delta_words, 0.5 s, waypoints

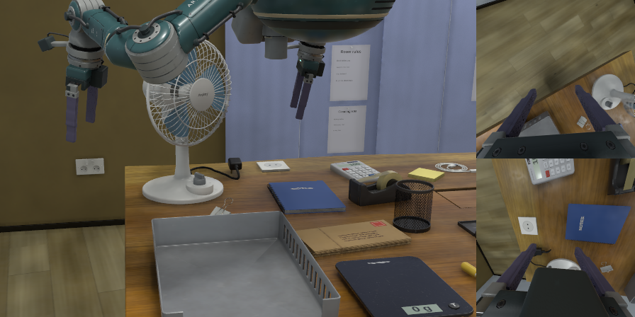R 154 311 1590, -19 97 12, 7 14 -99, 80. L -311 270 1200, -18 95 25, 20 -22 96, 80. Camera 519, 0 27 96, 100 0 0

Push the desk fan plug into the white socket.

R down 97 tipnear 1 cw 6 tipleft 1 L down 96
